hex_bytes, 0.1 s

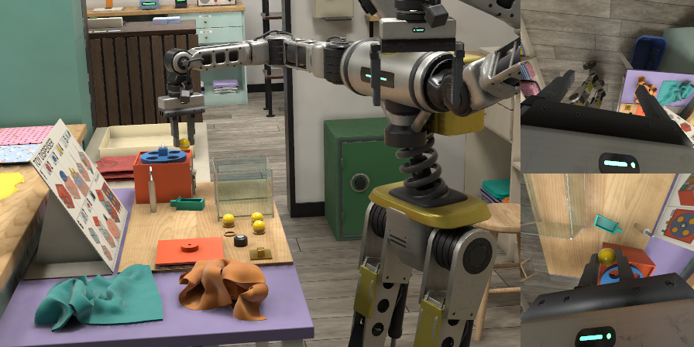R -217 512 2145, 0 100 -1, -90 0 -44, 30. L 234 253 1306, 0 100 0, -100 0 7, 110. Base. Camera 697, -1 27 96, 100 4 0

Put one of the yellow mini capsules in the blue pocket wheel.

6E882781680A7FF92BC3E800800800800800800000800800800
